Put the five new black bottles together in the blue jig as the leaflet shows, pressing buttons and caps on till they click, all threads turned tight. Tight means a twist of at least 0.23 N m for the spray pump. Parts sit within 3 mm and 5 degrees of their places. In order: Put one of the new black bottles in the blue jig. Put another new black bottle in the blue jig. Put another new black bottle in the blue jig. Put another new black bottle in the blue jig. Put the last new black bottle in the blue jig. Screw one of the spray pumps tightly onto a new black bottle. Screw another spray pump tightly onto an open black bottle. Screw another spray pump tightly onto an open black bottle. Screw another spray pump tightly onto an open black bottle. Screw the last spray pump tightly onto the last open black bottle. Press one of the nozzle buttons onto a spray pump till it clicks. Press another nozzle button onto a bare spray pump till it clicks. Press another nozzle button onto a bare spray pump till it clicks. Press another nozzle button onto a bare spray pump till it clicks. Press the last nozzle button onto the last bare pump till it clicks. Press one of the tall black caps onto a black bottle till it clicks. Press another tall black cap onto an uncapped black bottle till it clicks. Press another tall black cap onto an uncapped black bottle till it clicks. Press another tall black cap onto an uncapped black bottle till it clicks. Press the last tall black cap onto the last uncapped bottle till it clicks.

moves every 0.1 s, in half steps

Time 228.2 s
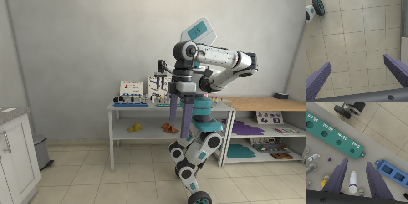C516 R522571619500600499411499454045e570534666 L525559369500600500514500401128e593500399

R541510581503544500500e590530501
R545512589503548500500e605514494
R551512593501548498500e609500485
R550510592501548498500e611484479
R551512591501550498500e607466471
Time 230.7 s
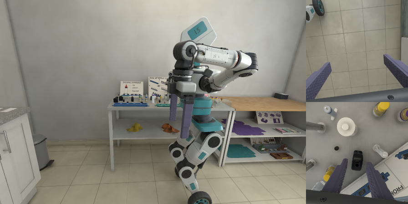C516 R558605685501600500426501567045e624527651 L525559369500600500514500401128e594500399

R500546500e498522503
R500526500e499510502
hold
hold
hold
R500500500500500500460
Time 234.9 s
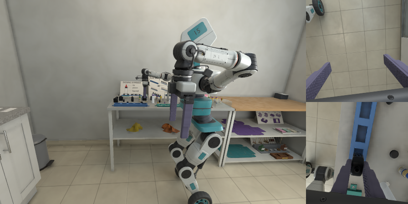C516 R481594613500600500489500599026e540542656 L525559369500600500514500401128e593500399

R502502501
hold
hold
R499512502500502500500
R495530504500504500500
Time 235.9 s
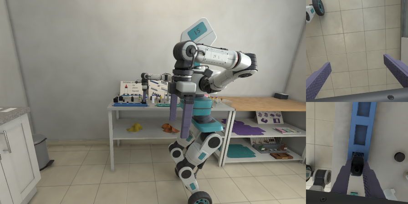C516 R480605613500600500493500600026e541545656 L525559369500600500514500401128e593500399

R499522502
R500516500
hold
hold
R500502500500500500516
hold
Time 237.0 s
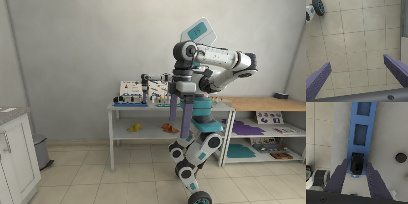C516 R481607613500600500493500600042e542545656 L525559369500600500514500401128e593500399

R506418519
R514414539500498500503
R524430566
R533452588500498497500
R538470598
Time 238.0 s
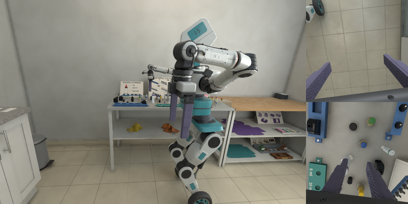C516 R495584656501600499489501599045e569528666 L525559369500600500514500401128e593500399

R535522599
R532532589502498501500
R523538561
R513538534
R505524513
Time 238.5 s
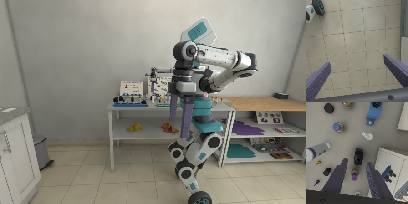C516 R502592675500600499487501599045e577524666 L525559369500600500514500401128e593500399

hold
hold
hold
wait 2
R498500499
hold
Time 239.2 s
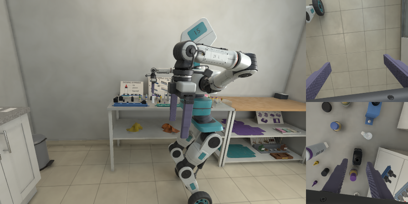C516 R502593676500600500487500599045e577523666 L525559369500600500514500401128e593500399

R498500499
hold
hold
R500504500
R502524501500498500500
R502546501
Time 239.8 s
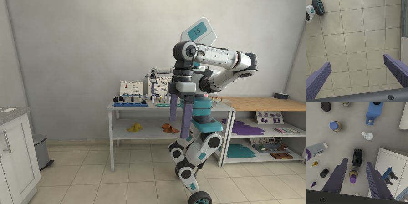C516 R502597676500600500487500599045e577523666 L525559369500600500514500401128e593500399

R499556502500498500500
R500558500
R500548500
R500532500
R502516501
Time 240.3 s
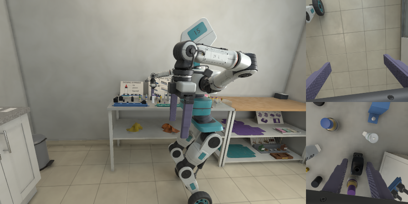C516 R502609676500600500486500599045e575525666 L525559369500600500514500401128e593500399

hold
hold
hold
R497500500500500500460
R497500500500500500460
R500500500500500500460
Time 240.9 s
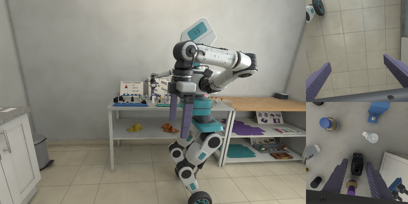C516 R502609676500600500486500599045e575525666 L525559369500600500514500401128e593500399

hold
R500500500500500500473
hold
R500486500
R500460497
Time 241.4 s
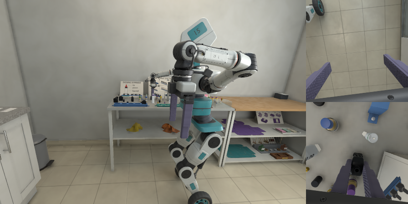C516 R502608676500600500486500599026e575524666 L525559369500600500514500401128e593500399

R494436488
R484422474
R471428455
R459448434500502500500
R450470422
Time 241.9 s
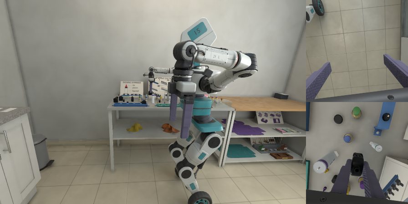C516 R495590664500600500487500599026e572526666 L525559369500600500514500401128e593500399

R447486415
R446496414498502499500e431534490
R444500413e426534486
R444502413500502500500e426532479
R446500414
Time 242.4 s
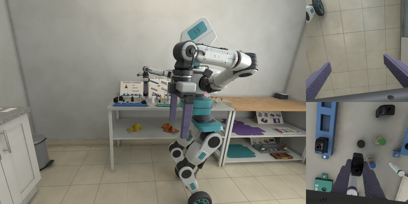C516 R480589640500600500488500599026e553536662 L525559369500600500514500401128e593500399

R446500414
R447502413499502502500
R446504414
R448508418
R456516431
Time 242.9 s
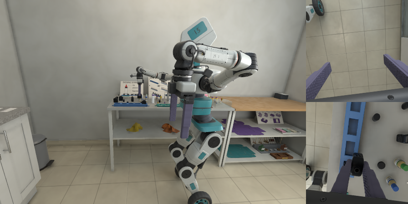C516 R467590618500600500490500599026e532543650 L525559369500600500514500401128e593500399

R471526452
R484522474499502502500
hold
R500502500
hold
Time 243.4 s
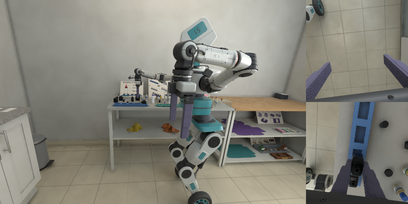C516 R463594612500600500490500600026e527545646 L525559369500600500514500401128e593500399

hold
R498518499501498498500
R497536498
R498540499500498500500
R500534500
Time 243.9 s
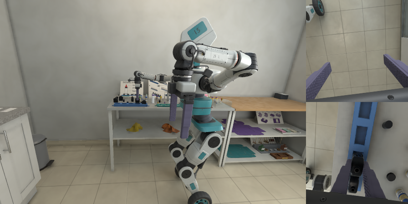C516 R463601611500600500489500599026e528547646 L525559369500600500514500401128e593500399

R500530500500498500500
R498526499
R500524500
R500520500
R500510500
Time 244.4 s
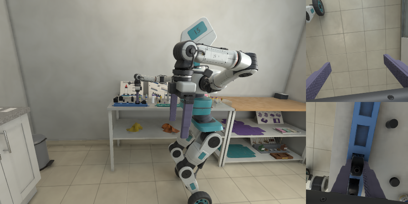C516 R463607611500600500488500599026e528549646 L525559369500600500514500401128e593500399

hold
R500502500
hold
R500502500500500500516
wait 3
R500496500
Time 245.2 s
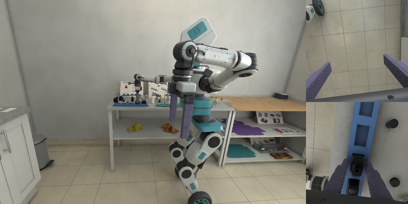C516 R463608611500600500488500599042e529549646 L525559369500600500514500401128e593500399

R500474500
R499450502
R496444516500510500500
R493450534500522500503
R487464552500528500500
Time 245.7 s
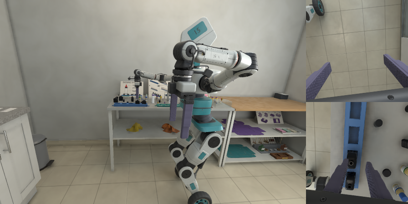C516 R461595616500600500499500600042e528546646 L525559369500600500514500401128e593500399

R485480566500534500500
R483490572500536500500
R481494570500534500500
R485496563502528501500
R489500549502520501500
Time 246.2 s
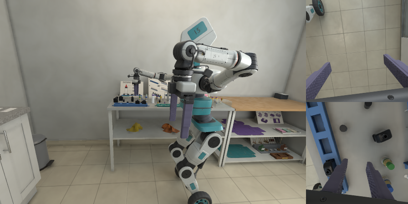C516 R457593634500600500529500596045e529543648 L525559369500600500514500401128e593500399

R495500528502512501500
hold
hold
hold
B501500500
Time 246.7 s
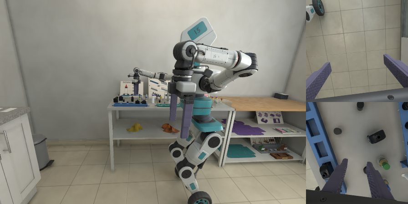C516 R456593637500600500532500595045e529543648 L525559369500600500514500401128e593500399

B507500499
B518500498
B531500497
B543500496
B552500495
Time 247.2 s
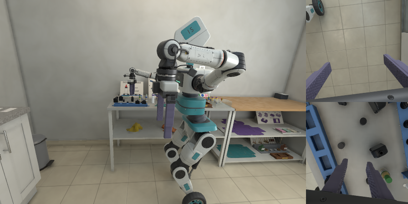C516 R442593636499600500533500594045e518543647 L508559367500600500513500401128e580500397

B558500494
B561499493
B562499493
B559500494
B554500495
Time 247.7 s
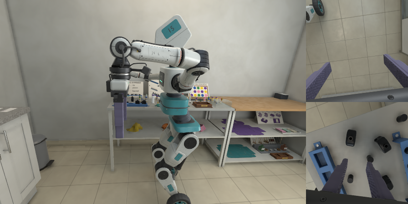C516 R412593635500600500535500594045e488543644 L471559365500600500511500401128e544500393

B546500495
B536500496
B524500498
B511500499
hold
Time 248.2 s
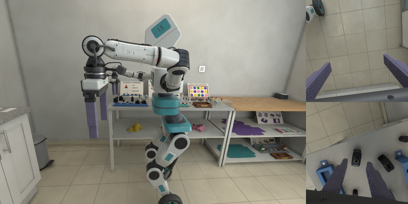C516 R398593635500600500536500593045e471543643 L455559365500600500510500400128e525500391

hold
R500500500
hold
hold
hold
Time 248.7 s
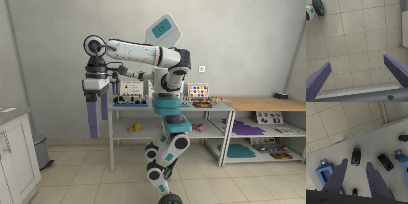C516 R399593635500600500536500593045e472543643 L455559365500600500510500400128e525500391

R500522497
R499546494
R500560497
R498558499
R500546500
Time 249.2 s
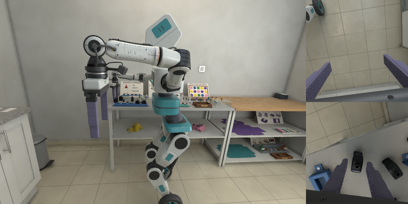C516 R399606635500600500536500593045e473546643 L455559365500600500510500400128e525500391

R500532500
R500518500
hold
hold
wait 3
R503500502
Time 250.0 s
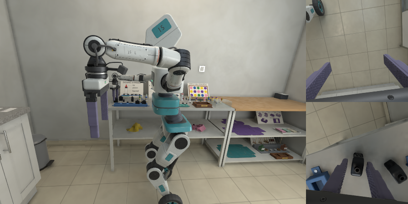C516 R399609635500600500536500593045e473548643 L455559365500600500510500400128e525500391

hold
hold
hold
R501500498500500500460
R501500498500500500460
R500500500500500500460
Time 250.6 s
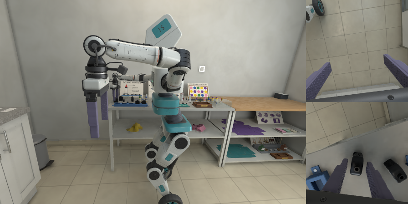C516 R399609635500600500536500593045e474548644 L455559365500600500510500400128e525500391

hold
R500500500500500500463
hold
R501486498500498500500
R501464496500496500500
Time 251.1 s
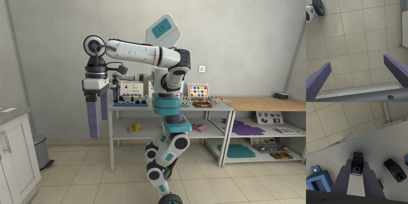C516 R399608635500600500536500593026e474548644 L455559365500600500510500400128e525500391

R506446482500488500500
R515442462500476500500
R524452443500468500500
R529466429500466497500
R530480423500466497500
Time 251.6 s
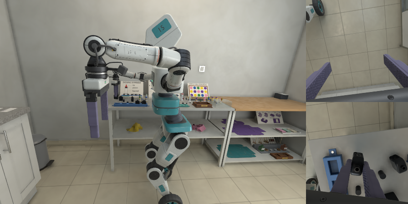C516 R404595623499600501514499599026e474544645 L455559365500600500510500400128e525500391

R530490423498466499500
R529494432498472499500
R522498445498480499500
R514500463498488499500
hold
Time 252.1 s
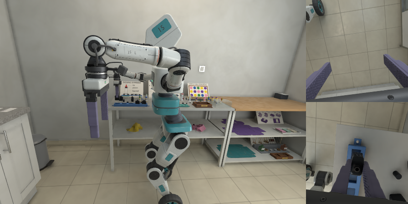C516 R411594607500600500491500600026e473545644 L455559365500600500510500400128e525500391

hold
R500500500
hold
R500510500
R500528500
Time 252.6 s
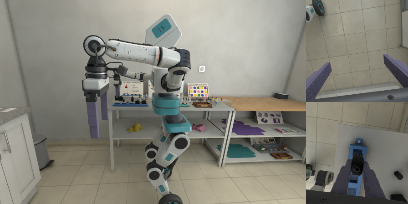C516 R411595606500600500491500600026e473546644 L455559365500600500510500400128e525500391

R500538500
R502538501
R500532500
R500526500
R500524500
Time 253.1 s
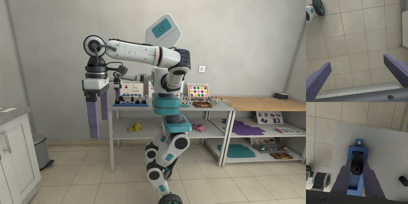C516 R411604606500600500491500600026e475548644 L455559365500600500510500400128e525500391

R500522500
R500516500
R500508500
hold
hold
R500502500500500500516
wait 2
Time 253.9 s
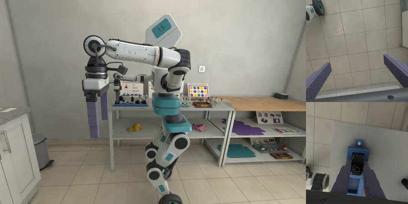C516 R411607606500600500491500600026e475549644 L455559365500600500510500400128e525500391

hold
hold
hold
R500486500
R500464500
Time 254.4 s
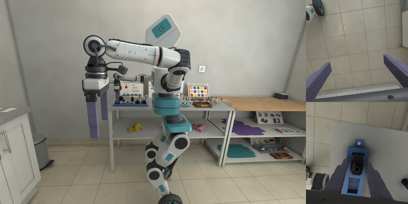C516 R411607606500600500491500600042e475549644 L455559365500600500510500400128e525500391

R500450507
R499450519500498500500
R496458544500492500503
R496472571501486498500
R493482589498484499500
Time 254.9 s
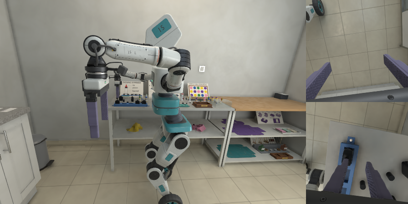C516 R410595616500600500485500599042e477545646 L455559365500600500510500400128e525500391

R493490596500484500500
R493494596502482501500
R493496596500482500500
R493498596500482500500
R492500593502482501500
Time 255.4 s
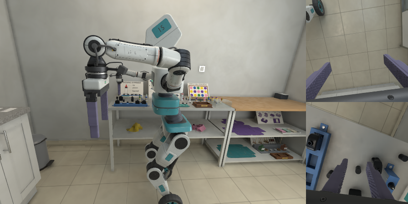C516 R408593642500600499469501595045e481541650 L455559365500600500510500400128e525500391

R493500579502486501500
R494500560502492501500
R496500536503496500500
R498500516503498500500
hold
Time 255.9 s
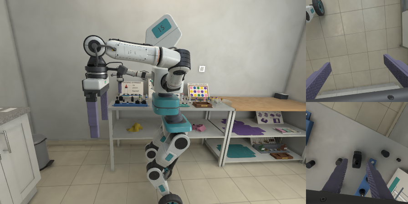C516 R407593656500600500461500592045e480540649 L455559365500600500510500400128e525500391

hold
R500524500
R500548500500498500500
R500558500
R500558500
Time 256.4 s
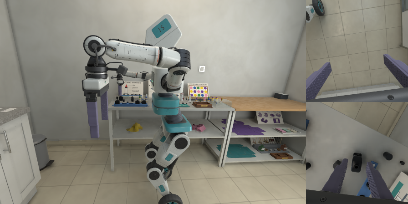C516 R407602656500600500460500592045e481543649 L455559365500600500510500400128e525500391

R500548500
R500532500
R500516500
hold
hold
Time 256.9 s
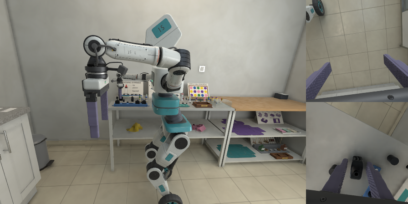C516 R407609656500600500460500592045e481545649 L455559365500600500510500400128e525500391

hold
R500500500500500500460
R500500500500500500460
R500500500500500500460
R500500500500500500467
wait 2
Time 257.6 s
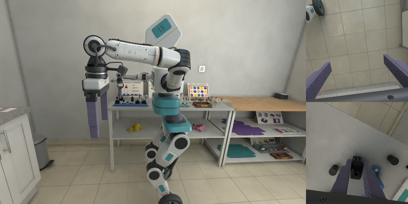C516 R407609656500600500460500592026e481545649 L455559365500600500510500400128e525500391

R502486497
R505460494500502500500
R511442474500506500500
R521440444500512500500
R531452419500516500500
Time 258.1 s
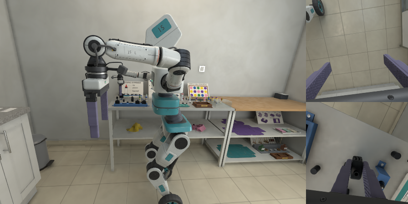C516 R410597647499600501466499594026e484542651 L455559365500600500510500400128e525500391

R536468408498518499500
R538484402498520499500
R539492398498520499500
R539496398498518499500
R538500399497518498500
